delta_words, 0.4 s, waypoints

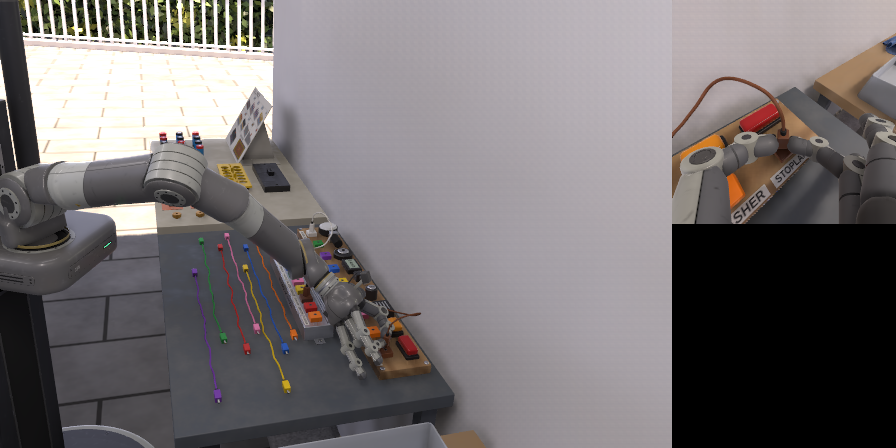R 161 805 1200, 75 56 -35, -43 0 -90, 10, tips 0 -19 158, 30 104 171, 0 14 160, -30 104 172. Base. Camera 863, 2 39 92, 100 -6 0

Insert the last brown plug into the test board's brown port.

R right 2 down 2 near 2 tipaway 0 close 10t500503499i500500500m500495497r500500500 B500500500
